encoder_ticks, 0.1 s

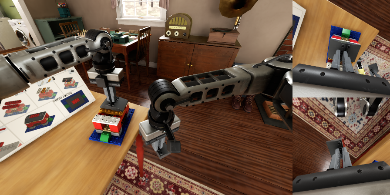R joints 89 42 -97 128 -95 85 74, 324 -122 33, 0 0 -100, -20 98 0, 9. L joints 93 5 -85 62 -90 96 29, 523 4 113, 0 0 -100, -46 -89 0, 9. Torso joints 303. Base. Camera 123 -24 409, 76 -22 -62, -28 -96 0
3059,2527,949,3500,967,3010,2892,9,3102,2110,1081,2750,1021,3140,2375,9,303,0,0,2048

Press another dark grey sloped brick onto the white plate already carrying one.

3059,2527,949,3500,967,3010,2891,0,3100,2110,1079,2750,1020,3138,2375,19,303,0,0,2048
